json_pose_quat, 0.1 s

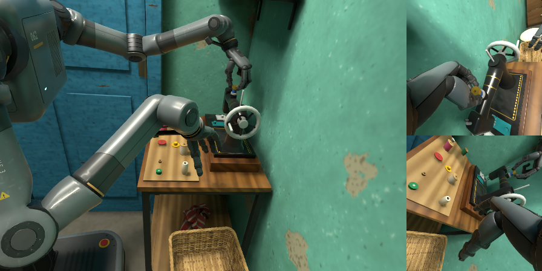R 519 -124 135, 31 -16 -94, 49 87 1, 96, tips 17 -13 122, 29 106 123, 6 107 125, -18 107 121. L 702 152 272, -1 1 -100, -65 76 1, 21, tips 18 -28 123, 25 -65 124, 6 -65 123, -13 -40 59. Base. Camera 332 -662 548, 26 82 -50, 96 -25 10
{"right": {"position": [0.519, -0.124, 0.135], "rotation": [0.171, 0.251, 0.952, -0.041], "gripper": 0.096, "thumb": [0.017, -0.013, 0.122], "index": [0.029, 0.106, 0.123], "middle": [0.006, 0.107, 0.125], "ring": [-0.018, 0.107, 0.121]}, "left": {"position": [0.702, 0.152, 0.272], "rotation": [0.003, 0.346, -0.938, -0.007], "gripper": 0.021, "thumb": [0.018, -0.028, 0.123], "index": [0.025, -0.065, 0.124], "middle": [0.006, -0.065, 0.123], "ring": [-0.013, -0.040, 0.059]}, "base": [0.000, 0.000, 0.000]}

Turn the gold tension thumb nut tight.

{"right": {"position": [0.519, -0.125, 0.135], "index": [0.029, 0.106, 0.124]}, "left": {"position": [0.703, 0.151, 0.272], "rotation": [0.002, 0.559, -0.829, -0.002], "gripper": 0.019, "thumb": [0.018, -0.029, 0.123], "index": [0.025, -0.063, 0.123], "ring": [-0.013, -0.040, 0.058]}}
